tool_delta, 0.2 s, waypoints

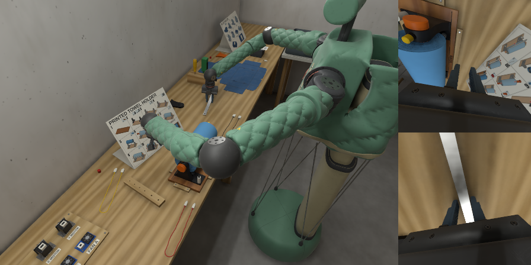R 71 1086 1564, 0 100 0, 97 0 -25, 28. L -184 912 931, 15 94 31, -90 0 43, 23. Base. Camera 1098, 0 67 75, 100 1 0

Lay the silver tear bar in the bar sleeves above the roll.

R500500499501500500494 L500500500500500500500 B500500500
